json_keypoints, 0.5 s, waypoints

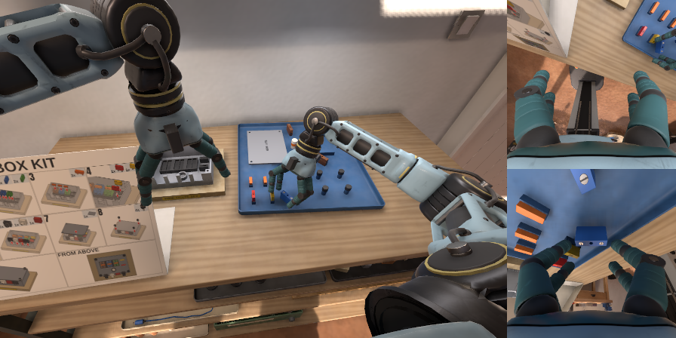R 433 -295 50, -11 43 -90, -97 -25 0, 54, tips 19 -35 131, 19 35 131, -19 35 131, -19 -35 131. L 409 -53 266, 0 0 -100, 0 -100 0, 112, tips 19 66 131, 19 -66 131, -19 -66 131, -19 66 131. Base. Head -27 45. Camera 126 -39 544, 63 -32 -71, -46 -89 0
{"right": {"points": [445.9, -346.3, 157.4, 468.2, -285.8, 49.7, 397.0, -304.2, 49.7], "thumb": [18.6, -35.0, 130.9], "index": [18.6, 34.7, 130.7], "middle": [-18.6, 34.7, 130.7], "ring": [-18.6, -34.8, 130.7]}, "left": {"points": [408.8, -53.3, 385.7, 408.6, -118.9, 265.6, 408.6, 12.8, 265.9], "thumb": [18.6, 66.1, 131.0], "index": [18.6, -66.1, 131.1], "middle": [-18.6, -66.1, 131.0], "ring": [-18.6, 66.1, 131.0]}, "base": [0.0, 0.0, 0.000], "head": [-0.474, 0.786]}

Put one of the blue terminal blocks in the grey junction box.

{"right": {"points": [445.5, -345.8, 153.1, 463.1, -286.7, 45.4, 401.6, -302.6, 45.4], "thumb": [18.6, -31.0, 130.9], "index": [18.6, 29.7, 130.7], "middle": [-18.6, 29.7, 130.7], "ring": [-18.6, -29.8, 130.7]}, "left": {"points": [408.8, -53.2, 385.7, 408.6, -118.8, 265.6, 408.5, 12.9, 265.8]}}
